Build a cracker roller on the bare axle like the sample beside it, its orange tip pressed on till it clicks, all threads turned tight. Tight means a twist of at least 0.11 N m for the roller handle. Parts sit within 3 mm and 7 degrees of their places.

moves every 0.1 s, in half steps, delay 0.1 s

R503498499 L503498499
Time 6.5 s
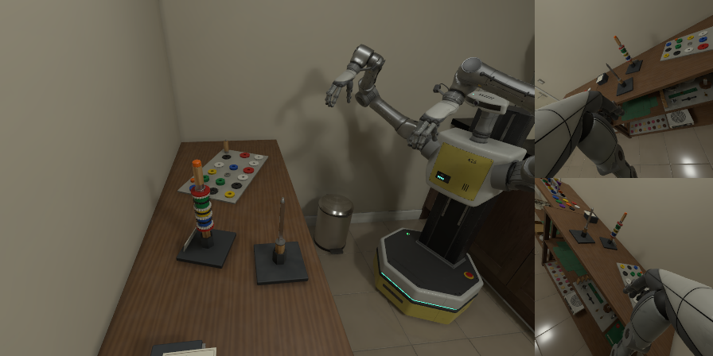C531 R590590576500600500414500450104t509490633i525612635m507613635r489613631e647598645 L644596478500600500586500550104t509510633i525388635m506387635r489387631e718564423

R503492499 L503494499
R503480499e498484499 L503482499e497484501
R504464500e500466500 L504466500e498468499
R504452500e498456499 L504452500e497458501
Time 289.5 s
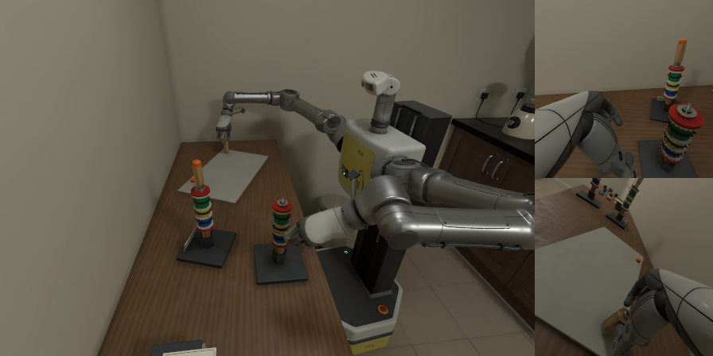C531 R443659608500600500468500405020t516526623i517576623m507547580r489543571e533602628 L524620377481587546592500538032t514483623i516416624m507453580r489457571e642581347

R503498499
hold
Rt501504499i500497500
Rt501506499i500495500
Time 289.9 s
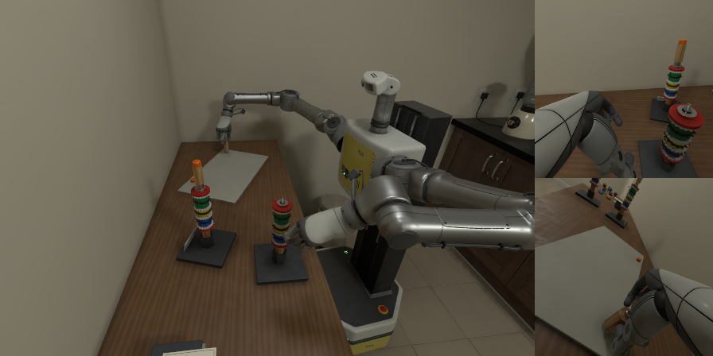C531 R443659608500600500468500405017t516528622i517574623m507547580r489543571e534602628 L524620377481587546592500538032t514483623i516416624m507453580r489457571e642581347

Rt501505500
Rt501504500i501495500
Rt501504500i501495500
Rt500501500i500499500
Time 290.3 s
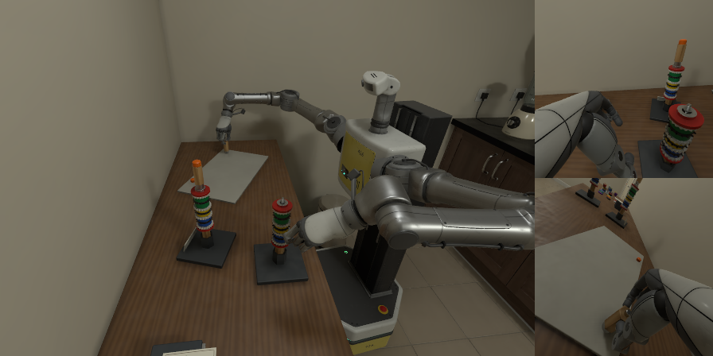C531 R443659608500600500468500405011t516531622i518570624m507547580r489543571e534602628 L524620377481587546592500538032t514483623i516416624m507453580r489457571e642581347

Rt500505499i500495498m500500499r500500499
Rt501511497i502490496m500500496r500500497
Rt501514495i502487494
Rt501513496m500500497r500500497
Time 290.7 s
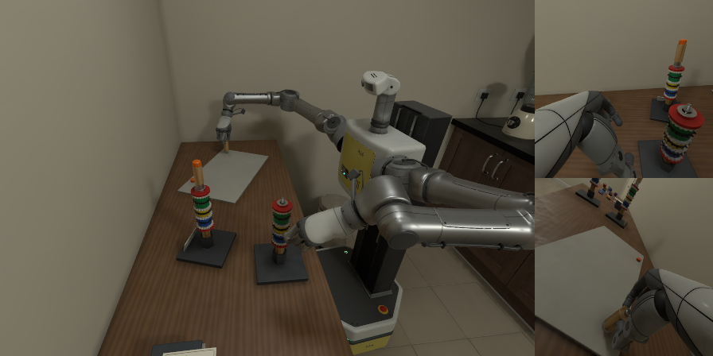C531 R443659608500600500468500405010t517533622i518569623m507547577r489543569e534602628 L524620377481587546592500538032t514483623i516416624m507453580r489457571e642581347

Rt501514496i502486494m500500497r500500497
Rt501514496m500500497r500500497
R503498499t501514496m500500497r500500497
Rt501514496m500500497r500501497
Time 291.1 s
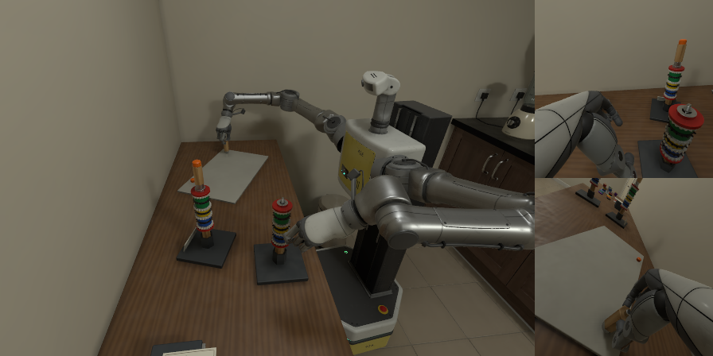C531 R443659608500600500468500405009t517533622i518569623m507547573r489543565e534602628 L524620377481587546592500538032t514483623i516416624m507453580r489457571e642581347

Rt501514496m500500497r500501497
Rt501514496m500500497r500501497
R500496500t501514496m500501497r500501498
R500492500t501514496
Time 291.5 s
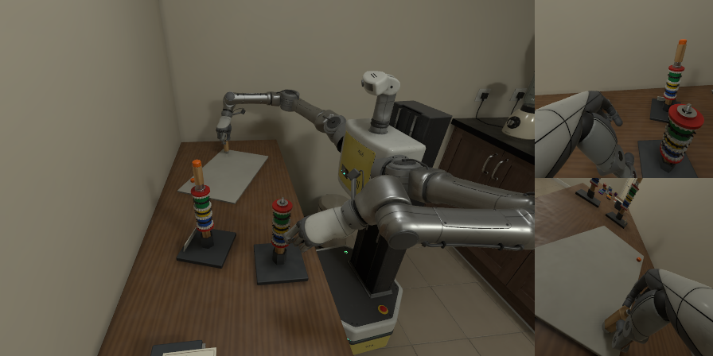C531 R443659608500600500468500405010t517533622i518569623m507547569r489545561e533602628 L524620377481587546592500538032t514483623i516416624m507453580r489457571e642581347

R503486499t501514496m500501498r500502499
R503476499t501514496
R503466499t501514496
R503456499t501514496
